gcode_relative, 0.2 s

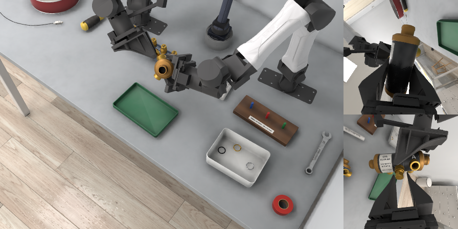R 339 -66 1002, 34 74 -58, 65 26 72, 30. L 339 -24 979, 0 -99 -15, 65 12 -75, 52. Camera 940 320 1836, -46 -25 -85, -50 86 2

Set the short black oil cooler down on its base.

T1 G91 G1 X-2.4 Y0.8 Z1.5 A-1.0 B2.6 C-4.9 S30.1
T2 G91 G1 X0.0 Y0.0 Z0.0 A0.0 B0.0 C0.0 S42.4
